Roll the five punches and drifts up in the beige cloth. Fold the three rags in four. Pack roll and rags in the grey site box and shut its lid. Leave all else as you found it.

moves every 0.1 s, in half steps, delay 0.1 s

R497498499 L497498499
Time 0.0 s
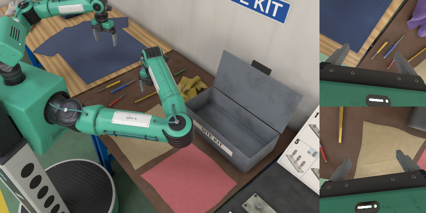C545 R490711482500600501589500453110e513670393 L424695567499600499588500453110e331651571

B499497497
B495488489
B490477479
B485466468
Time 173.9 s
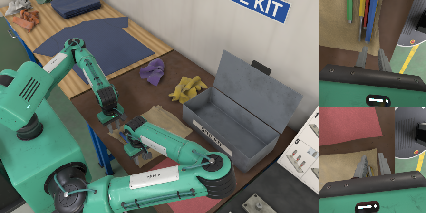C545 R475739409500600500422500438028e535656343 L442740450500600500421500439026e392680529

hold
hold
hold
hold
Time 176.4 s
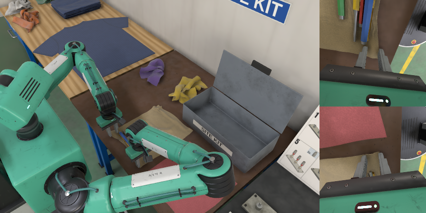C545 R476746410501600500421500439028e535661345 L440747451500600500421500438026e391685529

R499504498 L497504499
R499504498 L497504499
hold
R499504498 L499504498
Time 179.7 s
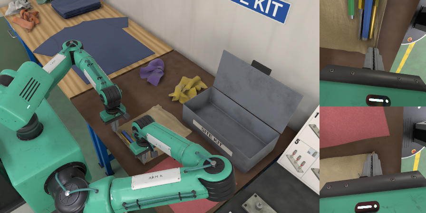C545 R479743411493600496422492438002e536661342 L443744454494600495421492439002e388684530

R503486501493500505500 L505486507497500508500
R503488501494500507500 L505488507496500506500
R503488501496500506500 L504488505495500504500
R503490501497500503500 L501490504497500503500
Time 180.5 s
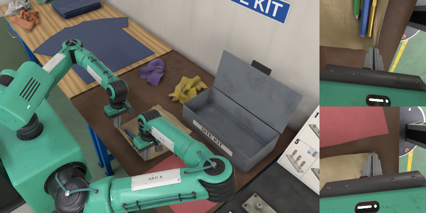C545 R480738412487599490422483439002e536660342 L445740456487599490422483440002e389682530

hold
hold
hold
hold
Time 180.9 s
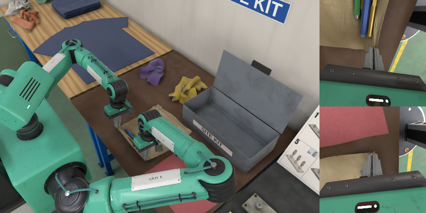C545 R480738412487599490422483439002e536661342 L445740456487599489422483440002e389682530

R502498499499500503500 L498498501499500503500
R503496501497500503500 L501496502498500505500
R505494502493500505500 L504492505496500506500
R507492506492500507500 L507490506495500509500
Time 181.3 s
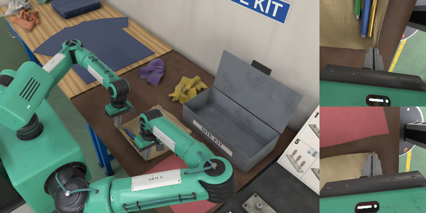C545 R481738413485598488423481440002e536661342 L446739457484598488423480440002e389682530

R509490507492500512500 L507490508492500512500
R509490507490500513500 L509492507492500512500
R509494507491500510500 L509494507492500512500
R509496507491500510500e499502513 L507494508492500512500
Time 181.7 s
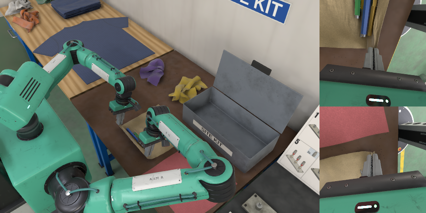C545 R483736414476595482425470441002e536662343 L448737458476595482425470441002e390683530

R509498507491500510500e500506515 L507498506491500510500
R507500506491500510500e501514514 L507500506493500509500
R507502506491500510500e501514514 L509502507492500512500
R509502507492500512500 L509504507490500513500
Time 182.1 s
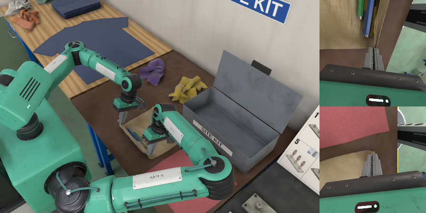C545 R485736416468592475428460444002e536664345 L450737460469592476428460443002e392684529

R509504507490500513500 L507504508492500512500
R509504507491500510500 L507504508492500512500
R509504505493500509500 L507504506493500509500
R506504504493500509500 L506504504494500507500
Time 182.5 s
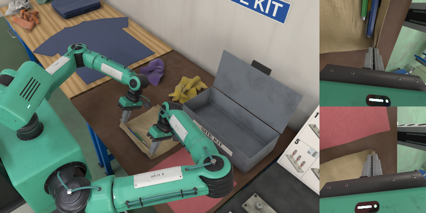C545 R488738418460586469432449447002e536668349 L453739462460586469432449447002e395688528

R503502503493500505500 L505502502496500506500
R501500504497500503500 L501500502498500505500
R500500500
hold
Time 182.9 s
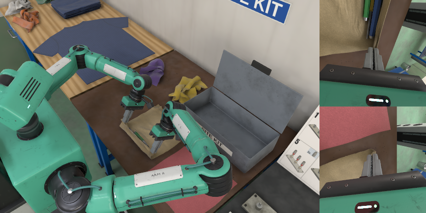C545 R489738419457584467434445448002e536669350 L453739463457584467434446448002e396688527

hold
L500498500
hold
hold
R500498500498500501500 L500500500498500501500
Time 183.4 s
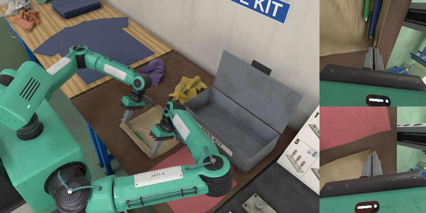C545 R489738419457584467434445448002e536670350 L454739463457584467434446448002e396688527

R503500501 L501500502
R504500505497500503500 L504500505497500503500
R507500506495500504500 L507500506496500506500
R509500507495500504500 L509500507496502506500
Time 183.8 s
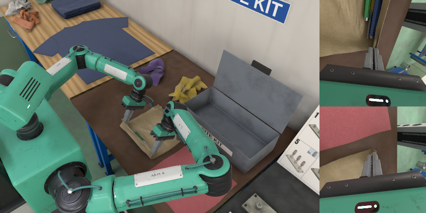C545 R489738420456583466435444449002e536670351 L454739463456583466435444449002e397689527

R509500507496500506500 L509500507496502506500
R507500506496500506500 L509500505496500506500
R507500506495500504500 L507502506495500504500e511498496
R507502506495500504500 L507502506495500504500e509500496
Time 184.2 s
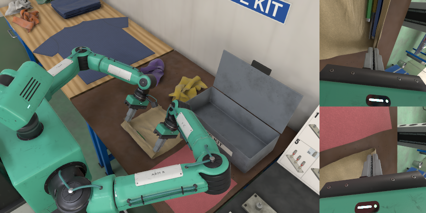C545 R492739421452579463437439451002e536672353 L457740465452579463437439451002e399690526

R506504504497500503500 L507502506497500503500
R507504506497500503500 L507504506498500505500
R507504506497500503500 L507504506498500505500
R505506507497500503500 L506506504497500503500
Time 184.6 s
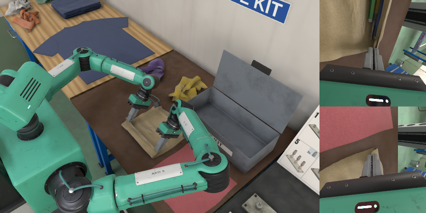C545 R493740423450577461439436453002e536674355 L459741466449577461439436453002e401691525

R504506505497498503500 L505506502497500503500
R503504503497498503500 L503504503
L503502501
L500500500500500500500
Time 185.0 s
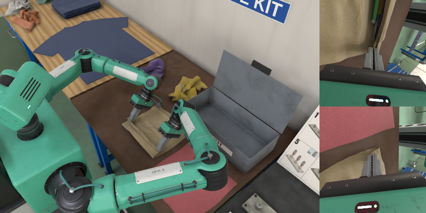C545 R495741424448574458441433454002e536676358 L460742467447574459441433454002e402692524

hold
hold
R500500500
hold
hold
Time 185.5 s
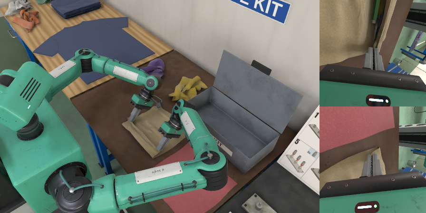C545 R495742424448574458441433454002e536676358 L460743467447574459441433454002e402692524

hold
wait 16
R499498498500500500510 L499498498500500500510
R499496498500502500507 L499498498500500500507
R497496499502502499500 L497496499
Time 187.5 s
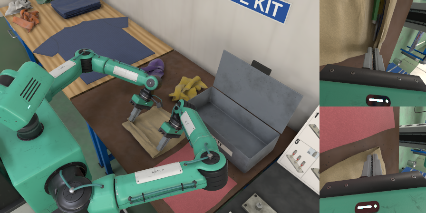C545 R495741424448574458441433454002e536676358 L460743467447574459441433454012e403692524

R497496499501500497514e499492503 L497496499502500499506
R499496498501500497500e499490503 L497496499503500497500
R497496499504500499522 L497494499503500497511
R497496499503500497500 L497494499501500497500
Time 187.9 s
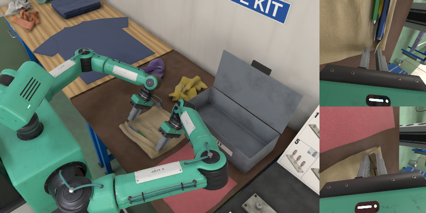C545 R495741424449576460440435454024e536674357 L460742467448576460440435454024e402692524

R499494498503500497508 L499494498501500497507
R499494498 L497494499503500497500
R497494499501500497506 L497494499503500497506
R497494499503500497500
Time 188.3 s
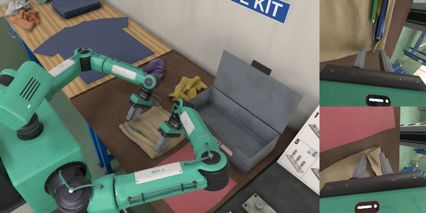C545 R495740424450578461439437453038e536673356 L460741467450578461439437452038e401690525

L499496498501500497500
hold
L497498499502500499500
L497498499
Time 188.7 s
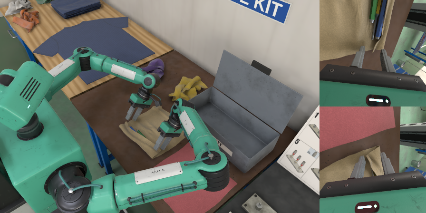C545 R495740424451578462438438452038e536672356 L460741467451578462438438452038e401690525

R497498499502500499503 L499498498500500500503
hold
hold
hold
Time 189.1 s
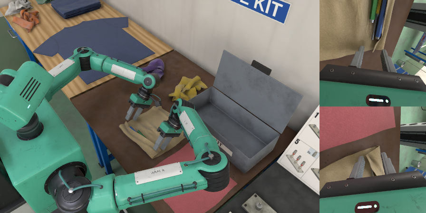C545 R495740424451579463438438451041e536672355 L460741467451578462438438452041e401690525

hold
R506488500503498497497 L497490497506500493506
R513478499510494492495 L498482494509498486516
R518470502515488490500 L498476490513498480500
R522468502520486490500 L499476487519500477506
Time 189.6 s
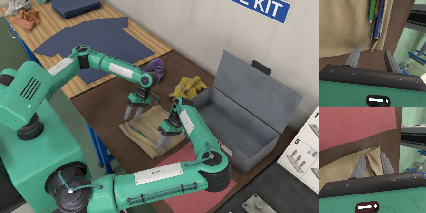C545 R497737424455582465437443446036e536670354 L460738466457583465434445449057e400688526

R525478503522484489500 L501482487518500480500
R525490503520482490497 L501490487514500482503
R521496505520480490500 L502496484511500485500
R520498507520478490500 L503498481509500486504e506486498
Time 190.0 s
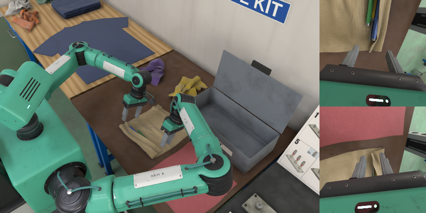C545 R502733425466590473442458431033e536667350 L460735464471593477427462443066e398683527

R520498507520478490500 L506498478509500486500
R522498506520476490500 L506498478512500487503
R524498506519474488500 L508500476512500487500
R522498506517472489497e500492489 L509500475510500487503
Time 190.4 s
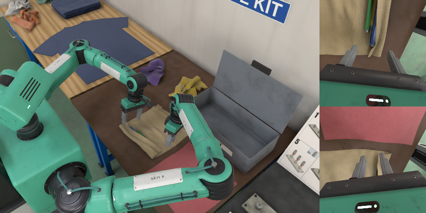C545 R508733427478596482453474416033e536666346 L462735459481597485424475440073e399680526

R520498507517470489497 L509498475510500487500
R521498509517470489500 L509498475510500487500
R523500508516470487500 L511498472508500488500
R523500508516468487500 L509498475507500491504
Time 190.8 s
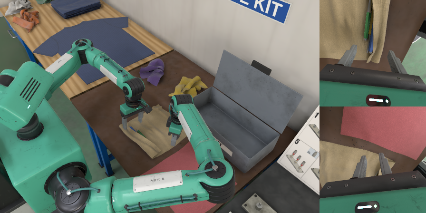C545 R513733429490599491472489405030e536665343 L464735453490599492422487439076e404679524

R519498510515468488500 L508498477507500491500
R519498510512468487500 L508498477507500491500
R519498510510470487500 L507498480505500491500
R519498510510470487500 L506498483504500494500
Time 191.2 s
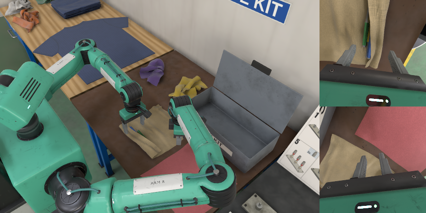C545 R518733431501600500496500400030e537666341 L467735448497600497421496438080e408677521

R517498510509470486500e499496498 L506498487505500496500
R515498511507472486500e499496503 L505500490503500497503
R513498512506472487500e500498500
R511500513506472487500 L499504498
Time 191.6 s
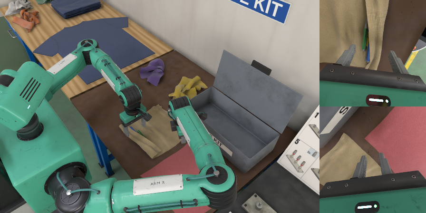C545 R522733433510599508519506402030e537665339 L468735445500600500421500438083e412676520

R514502514506472487500 L499512498
R514504514503470486500 L499520498
R512504515503470486500 L499526498e502508499
R511504517503470486500 L497530499e502514499
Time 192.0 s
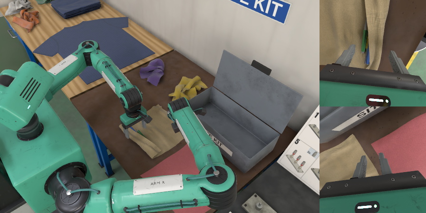C545 R525734436518597514542505409030e537665339 L468739445500600500421500438083e412678519

R512504515501474487500 L497530499e502518499
R509504512500478489500 L497528499
R506504509501484491500 L499522498
R502502506500490494500 L499514498
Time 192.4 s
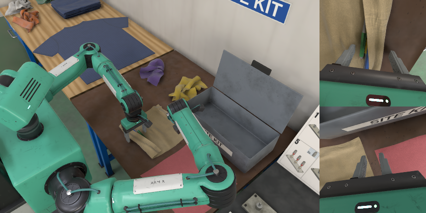C545 R528735440523595518558501419030e537666340 L468746445500600500421500438083e412681519

R499500503499494498500
hold
hold
L498498501500500500493
hold
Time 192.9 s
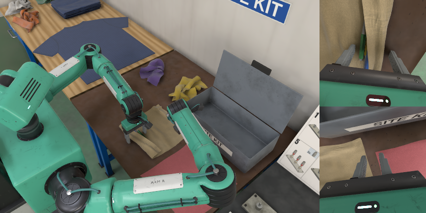C545 R528735440524595519561500421030e537666341 L468747445500600500421500438083e413682519

hold
L500498500
L500498500501500497494
hold
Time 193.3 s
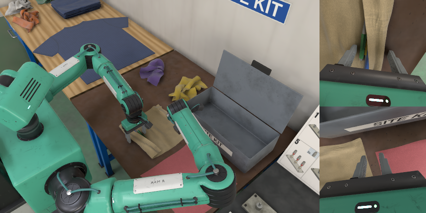C545 R528735440524595519561500421030e537666341 L469747445500600500421500438076e413682519

L498500501500500500500
hold
L498498501500500500494
L500498500
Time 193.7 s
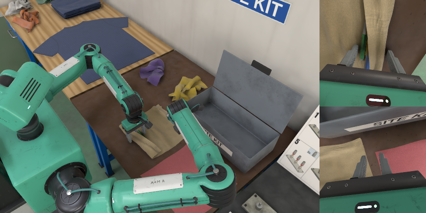C545 R528735440524595519561500421030e537666341 L469747445500600500421500438070e413682519

hold
hold
L498498501500500500494
hold
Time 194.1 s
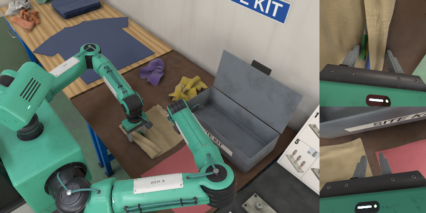C545 R528735440524595519561500421030e537666341 L469747445501600500421500438064e413682519

L501498502500500500494
hold
hold
hold
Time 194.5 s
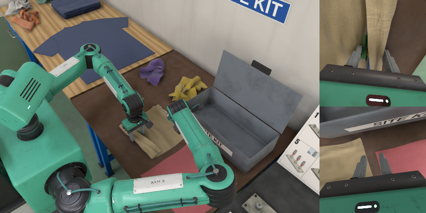C545 R528735440524595519561500421030e537666341 L469747446500600500421500438052e413682519

L500498500500500500494
hold
hold
L498500501
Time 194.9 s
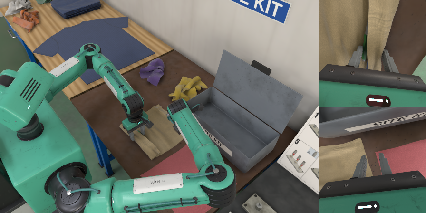C545 R528735440524595519561500421030e537666341 L469747446500600500421500438048e413682519

hold
hold
hold
hold
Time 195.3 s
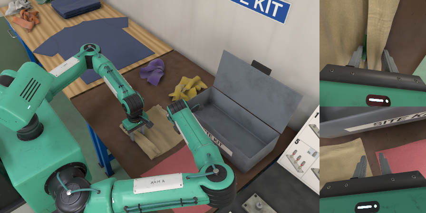C545 R528735440524595519561500421030e537666341 L469747446500600500421500438047e413682519

hold
hold
L498498501500500500503
hold
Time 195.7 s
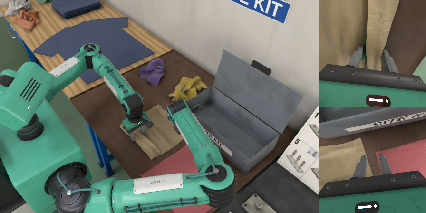C545 R528735440524595519561500421030e537666341 L469747446500600500421500438047e413682519

L500498500500500500508
hold
L497498499501500497503
hold
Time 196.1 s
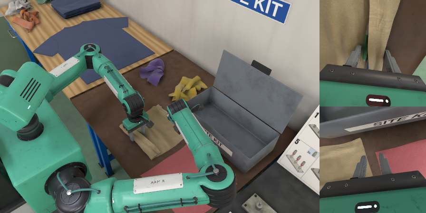C545 R528735440524595519561500421030e537666341 L470747446501600500421500438058e413682519

L497498499500500500500
hold
R499498498
hold
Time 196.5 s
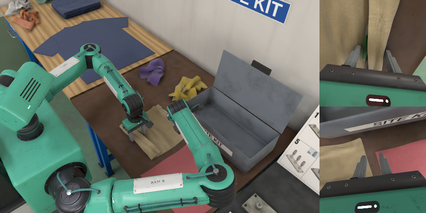C545 R528735440524595519561500421030e537666341 L470747446500600500421500438058e413682519

hold
R495498504 L498480501
R495500509 L496460501500498500500
R493500509 L497452503500496500500
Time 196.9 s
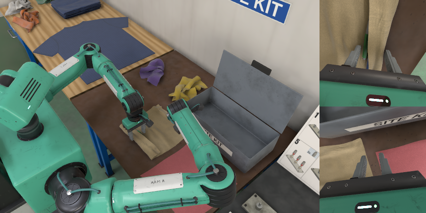C545 R528735441524595519561500421030e537666342 L470743446500600500422500438058e412680519

R491500510 L498454505500494500500
R491500510 L498472507500492500500
R493500509 L499490509500490500500
R495500509 L503498512502488499500
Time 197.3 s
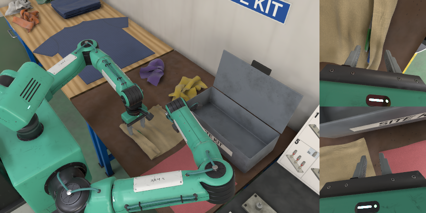C545 R527736443524595519561500421030e537666344 L470737447500600500425500434058e411677520

R494500507 L504500516501486497497
R494498507 L505500517501482497500
R494498507 L508498520503478497500
R494500507501500497500 L510498524502476495500
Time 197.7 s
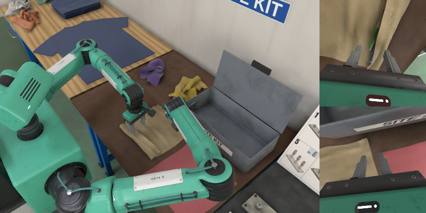C545 R526736445524595519561500421030e536666346 L471737451502600501434502425055e410677521

R497500508 L510500526502474495497e488496507
R497500508 L511500528502472495500e488494507
R496500506 L513498527502470495497
R493500505 L514500529502468493500
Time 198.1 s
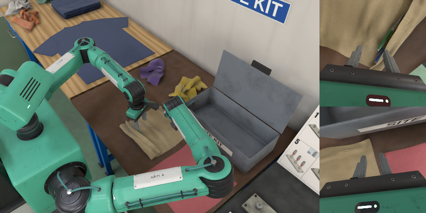C545 R526737446525595519561500421030e536666347 L474737457505600504451506413049e407676522

R494500507 L515500533503466492500
R496500506502500499500 L513500533503466492500
R496500506 L515498533501466491495
R494498507 L518498534501466491500
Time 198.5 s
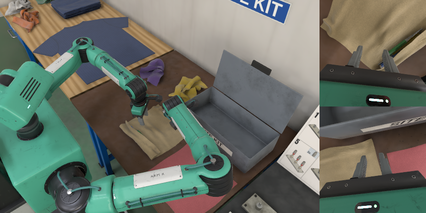C545 R525737448526595520561500421030e536667349 L478737464509599507475509404044e405676523

R494498507 L518500536501466491500
R495500504 L516500535500466489500
R497500503501500497500 L516498535500466489495e491498504
R495500504 L515498533500466489500
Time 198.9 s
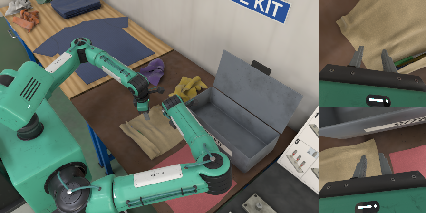C545 R524737449526594520561500421030e536667350 L482738472514599510503510401039e402677525

R495498504 L516498530500466489500
R497498503 L517498532500468489500
R497500503 L515498533498470490496
R497500503 L514500529498472490500
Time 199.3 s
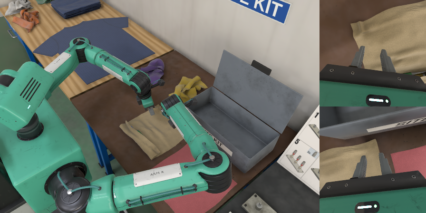C545 R524737450527594520561500421030e536667352 L486738480518597514528509405035e400677526

R497498503 L513500527498472490500
R497498503 L512498525499474492500
R496500501502500499500 L511498522499478492496
R496500501 L510500520499480492500
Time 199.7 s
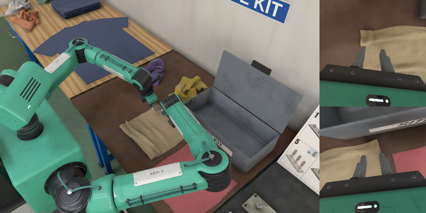C545 R523738451527594521561500421030e536667353 L490738486522596517550504413031e399679526

R498498501 L509498518499482492500
L508498514498486494500
R498498501499500498500 L506498510499490496500e502498499
L503498507500492496500
